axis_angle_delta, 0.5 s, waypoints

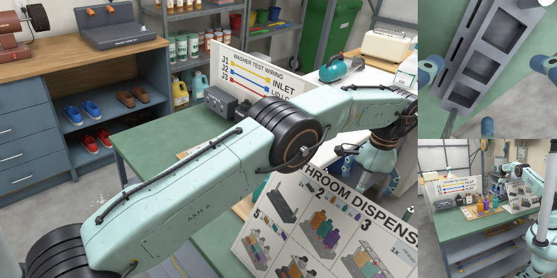R 644 -245 101, -1 0 -100, 100 0 -1, 107, tips 0 -61 146, 53 31 147, -53 31 147. Base. Camera -65 -286 679, 63 51 -59, 63 -78 1

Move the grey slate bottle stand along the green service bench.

position: 0.3 -0.7 -6.6; rotation: -0.14 -0.65 -0.75 0.5; gripper: 10.7; thumb: 0.0 -0.1 0.0; index: 0.0 0.0 0.0; middle: 0.0 0.0 0.0
